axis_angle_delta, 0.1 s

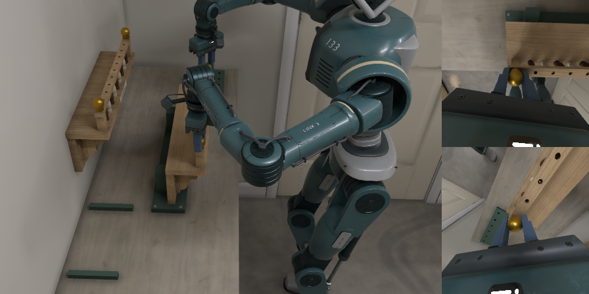R 453 -249 241, 0 -1 -100, 72 70 -1, 27. L 450 143 241, 0 0 -100, -20 -98 0, 27. Base. Camera 376 1170 1094, 1 -77 -64, -100 -3 2

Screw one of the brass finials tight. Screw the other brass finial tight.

right position: 0.0 0.0 0.0; rotation: 0.00 -0.01 -1.00 26.5; gripper: 0.0
left position: 0.0 0.0 0.0; rotation: 0.00 0.00 -1.00 22.5; gripper: 0.0
base: 0.0 0.0 0.0
